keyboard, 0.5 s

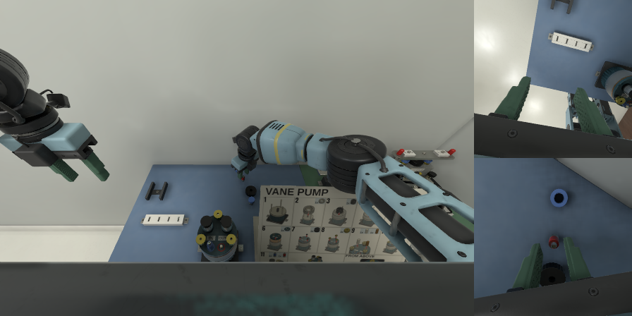R 28 573 461, -7 100 7, 74 0 68, 30. L -331 294 233, 0 100 0, 100 0 2, 60. Base. Head 0 46. Camera 622, 0 72 70, 100 0 0

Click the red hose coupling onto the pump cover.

R> f19
